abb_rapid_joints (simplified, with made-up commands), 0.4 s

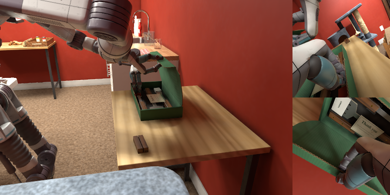R joints 96 25 -111 114 8 -84 -71, 722 15 245, 98 1 19, 19 1 -98, 0, tips 21 46 153, 29 63 153, 6 64 152. L joints 52 48 -57 91 120 -55 -80, 606 128 53, 0 -42 -91, -1 91 -42, 0, tips 21 -50 153, 30 -64 155, 6 -63 154. Torso joints 536. Base. Camera 459 -1064 502, 16 91 -38, 98 -17 -1
T_ROB_R: MoveAbsJ [95.8,24.7,-111.1,113.6,8.0,-83.8,-71.5], v10, fine, tool0;
T_ROB_R: g_MoveTo 0.0;
T_ROB_R: Set_thumb [21.2,45.9,153.2];
T_ROB_R: Set_index [28.9,63.1,152.6];
T_ROB_R: Set_middle [6.1,64.5,152.2];
T_ROB_L: MoveAbsJ [51.8,48.3,-56.8,90.6,119.5,-55.0,-80.2], v10, fine, tool0;
T_ROB_L: g_MoveTo 0.0;
T_ROB_L: Set_thumb [20.6,-49.9,153.0];
T_ROB_L: Set_index [30.3,-64.2,154.9];
T_ROB_L: Set_middle [5.8,-63.1,154.3];
Set_torso [536.2];
Set_base [0.0,0.0,0.0];

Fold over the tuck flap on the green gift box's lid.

T_ROB_R: MoveAbsJ [100.8,26.1,-105.7,113.5,30.4,-79.3,-80.0], v60, fine, tool0;
T_ROB_R: Set_thumb [22.5,59.3,148.3];
T_ROB_R: Set_index [28.8,58.4,150.4];
T_ROB_R: Set_middle [5.9,64.0,151.5];
T_ROB_L: MoveAbsJ [52.3,48.4,-56.7,90.9,119.5,-55.2,-79.7], v10, fine, tool0;
T_ROB_L: Set_thumb [21.5,-51.7,152.2];
T_ROB_L: Set_index [30.1,-61.5,153.9];
T_ROB_L: Set_middle [6.1,-63.6,154.6];
Set_torso [535.2];
